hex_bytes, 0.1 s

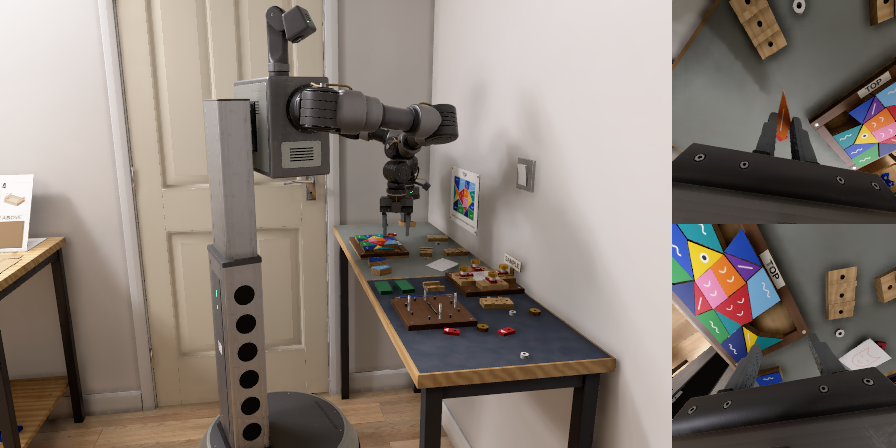R 201 442 1716, 0 100 0, 99 0 -14, 64. L 265 448 1950, 1 100 0, -72 1 -69, 18. Base. Camera 527, 0 23 97, 100 1 0

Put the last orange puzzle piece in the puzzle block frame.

6D08357E78007F873F6A586C8FF7F57F9804823E23800800800
